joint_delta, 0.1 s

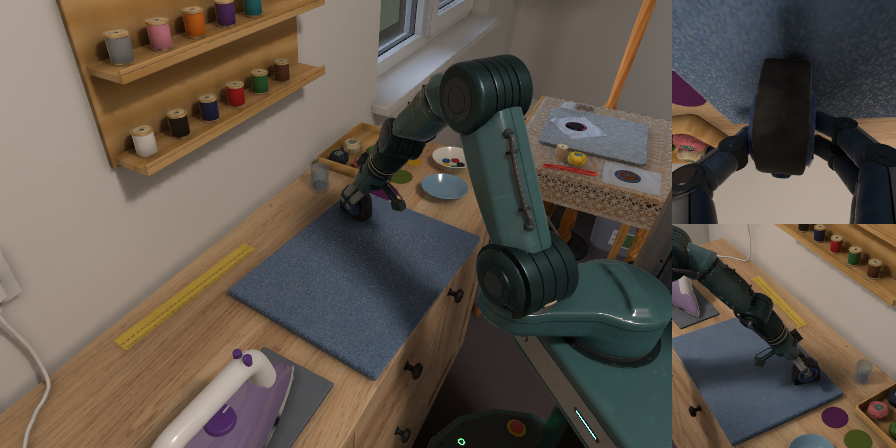R joints 14 65 28 110 24 10 -132, 300 -458 65, 18 -51 -84, 87 48 -10, 33, tips 0 -24 122, 10 24 123, -10 23 123. Torso joints 593. Camera 551 357 649, -19 -77 -61, -97 24 0

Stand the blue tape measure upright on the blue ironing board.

R500500500500499500501514t500491500i500506500m500507500
